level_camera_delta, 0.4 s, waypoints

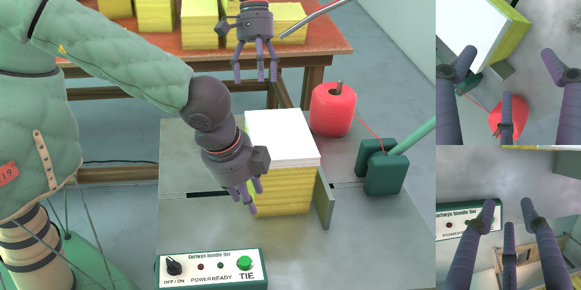R 49 564 558, 30 94 17, 71 -33 62, 37. L 84 498 861, 5 85 -53, -90 27 35, 83. Camera 705, -1 62 78, 100 1 0

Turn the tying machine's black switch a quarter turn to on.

R363550419478482533501 L496497507500500501500
